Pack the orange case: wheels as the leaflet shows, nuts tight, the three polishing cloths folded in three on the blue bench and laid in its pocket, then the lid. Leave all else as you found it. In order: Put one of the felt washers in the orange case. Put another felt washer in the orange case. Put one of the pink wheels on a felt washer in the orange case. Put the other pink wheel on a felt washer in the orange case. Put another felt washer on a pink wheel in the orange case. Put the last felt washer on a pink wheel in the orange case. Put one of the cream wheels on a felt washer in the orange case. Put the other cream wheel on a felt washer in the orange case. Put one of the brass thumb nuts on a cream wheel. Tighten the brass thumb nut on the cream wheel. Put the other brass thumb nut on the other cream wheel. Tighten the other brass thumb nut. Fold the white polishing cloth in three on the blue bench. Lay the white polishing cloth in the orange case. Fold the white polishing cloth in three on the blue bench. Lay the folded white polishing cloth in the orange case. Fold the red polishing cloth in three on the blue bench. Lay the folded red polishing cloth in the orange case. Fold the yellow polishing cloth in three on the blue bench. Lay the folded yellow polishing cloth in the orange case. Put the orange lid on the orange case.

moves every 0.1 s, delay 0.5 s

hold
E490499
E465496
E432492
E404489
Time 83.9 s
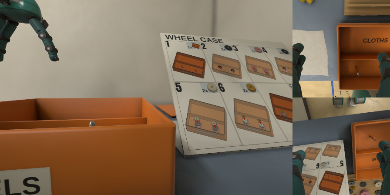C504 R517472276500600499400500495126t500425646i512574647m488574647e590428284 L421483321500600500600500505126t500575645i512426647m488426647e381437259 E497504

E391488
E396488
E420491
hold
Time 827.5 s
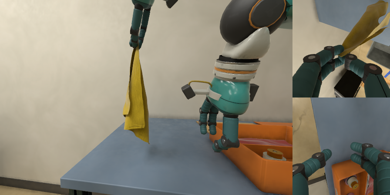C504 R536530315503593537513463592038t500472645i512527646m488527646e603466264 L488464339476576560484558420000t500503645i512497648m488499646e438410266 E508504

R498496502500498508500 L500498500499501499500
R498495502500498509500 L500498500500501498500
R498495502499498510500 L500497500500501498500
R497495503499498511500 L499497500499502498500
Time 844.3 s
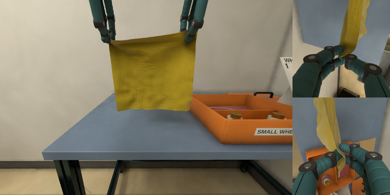C516 R530482335501588547500453588000t500495644i512504646m488504646e594439271 L474481336501588547499547412000t500504645i512497648m488499646e416415262 E500516

R501513501 L499514501
R501516501 L500516501
R501518501 L499518501
R501519500 L499520500
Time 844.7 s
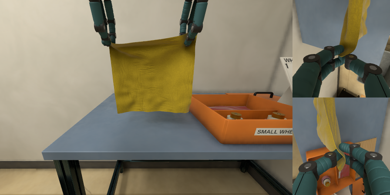C516 R530485335501589546500454589000t500495644i512504646m488504646e594441271 L474484336501588547499547412000t500504645i512497648m488499646e416416263 E500516

R501519499 L500520498
R501518496 L500518496
R501518492 L500517493
R500516489 L500516489
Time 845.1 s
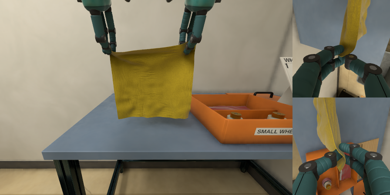C516 R530491336500588547500453588000t500495644i512504646m488504646e595443272 L473490336501588547499547412000t500504645i512497648m488499646e417416264 E500516

R500514487e505501497 L500515487e501497498
R500513485 L499513485
R500512484 L500512484
R501513484500501500500 L500513484
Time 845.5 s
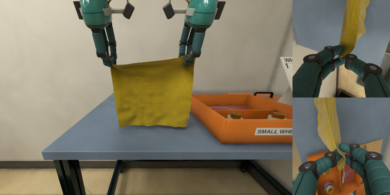C516 R531500334500589547500453589000t500495644i512504646m488504646e597448273 L473499334501588547499547412000t500504645i512497648m488499646e417419266 E500516

R501512485 L500512484
R500512485500500500500 L500512484
R500512485 L500512485
R500512485 L500513485
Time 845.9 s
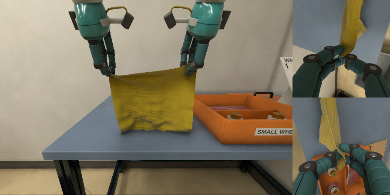C516 R530505328500588547500453588000t500495644i512504646m488504646e599448272 L473505329501588547499547412000t500504645i512497648m488499646e417418265 E500516

R501513486 L500513485
R501512488 L500511487
R500510489 L501509489e505499501
R500508491 L500508491
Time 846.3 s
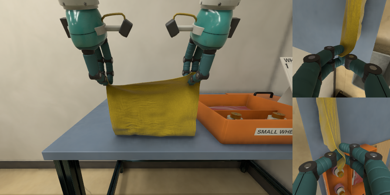C516 R530511321500588547501453588000t500495644i512504646m488504646e601450271 L473510322501588547499547412000t500504645i512497648m488499646e417418265 E500516

R500506492 L500507493
R500504494 L500504495
R500504496 L500504496
hold
